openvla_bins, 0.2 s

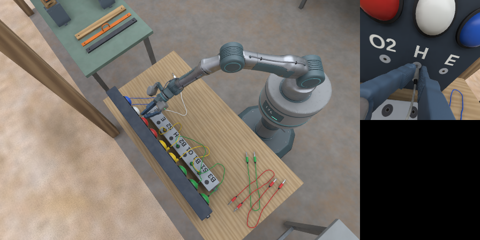R -211 -34 1356, -75 61 25, -52 -78 34, 11. Base. Camera 1382, -9 -35 -93

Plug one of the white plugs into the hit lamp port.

123 132 127 127 127 129 1 128 128 128
